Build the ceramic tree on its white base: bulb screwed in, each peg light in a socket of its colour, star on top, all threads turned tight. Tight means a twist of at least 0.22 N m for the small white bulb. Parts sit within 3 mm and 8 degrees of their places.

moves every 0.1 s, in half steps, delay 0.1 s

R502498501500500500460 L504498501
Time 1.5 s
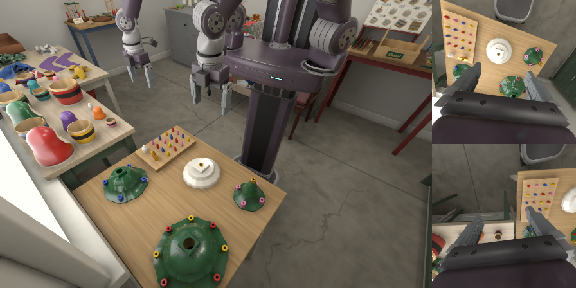C545 R419600442500600500584500446094e458486453 L492584374499600500584500446094e542482396

R504496493500496500460
R505492483499490502460
R505486468499480502480
R505480454500472500500
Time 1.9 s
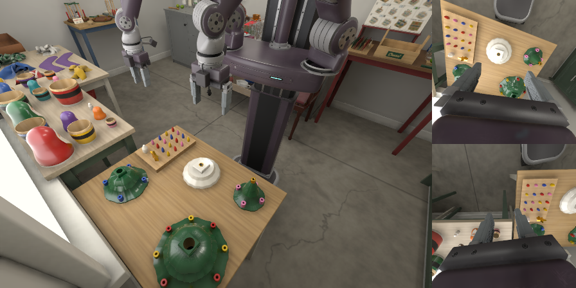C545 R419599438500600500588500453035e459485451 L492583375499600500584500446094e542482396

R504478443500468500500
R505480441500466500500
R507484442500464500500
R505492441498464499500
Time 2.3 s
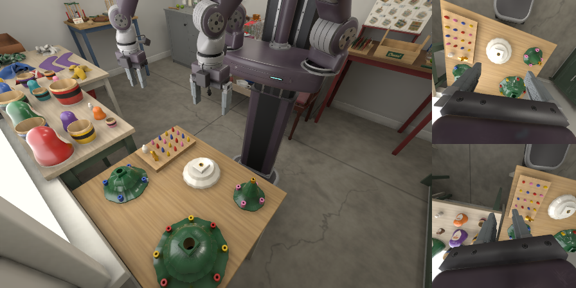C545 R420596427500600501596500473035e461485447 L492584374499600500584500446094e542482396

R505508441498464499500
R505524441499466502500
R507546442499466502500
R505568445498468499500
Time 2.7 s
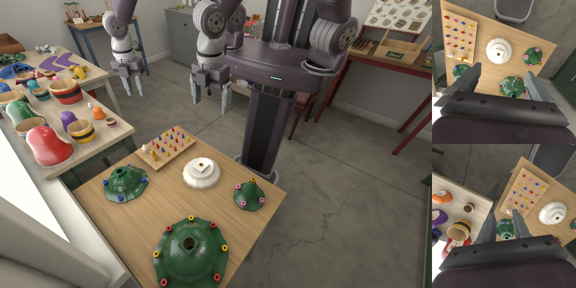C545 R420599414500600501600500500035e461488439 L492583375499600500584500446094e542482396

R505582447498470499500
R504588449499470502500
R504588451499470502500
R506588452498472501500
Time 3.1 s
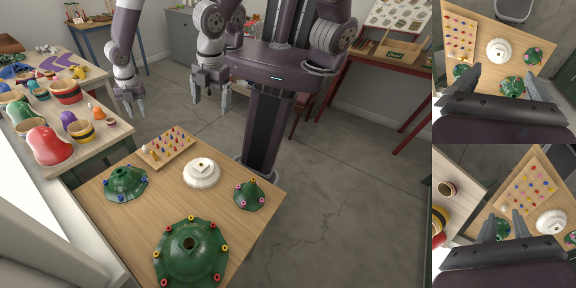C545 R421617403500600501597499523035e455502429 L492584374499600500584500446094e542482396

R506588458498474501500
R504588464498478501500
R503576474498486501500
R501558488499494502500
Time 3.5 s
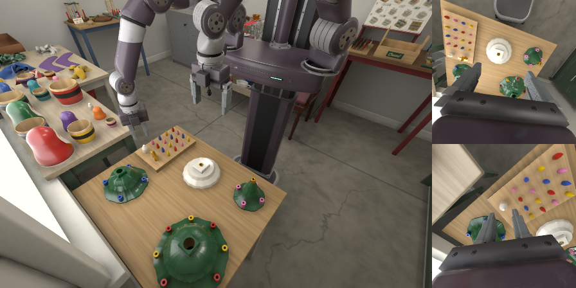C545 R421638393501600500591499541035e452523419 L492584374499600500584500446094e542482396

R501532496499498502500
R502512499
R504500501
hold
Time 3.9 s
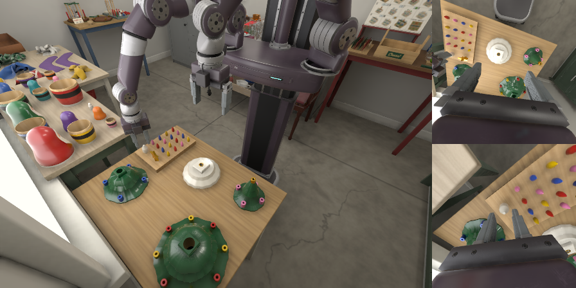C545 R421643393500600500591500542035e451527418 L492583375499600500584500446094e542482396

hold
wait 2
R504496501
R504494501
hold
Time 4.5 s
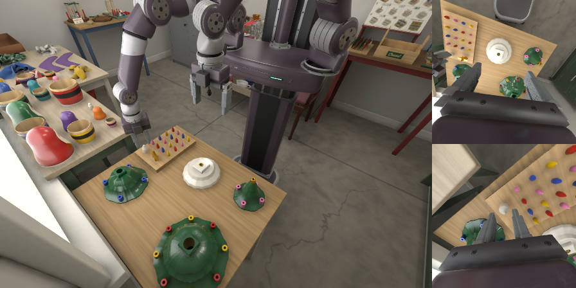C545 R421643393500600500591500542035e451527418 L492584374499600500584500446094e542482396

hold
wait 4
R501512502
R499528502
R499540502
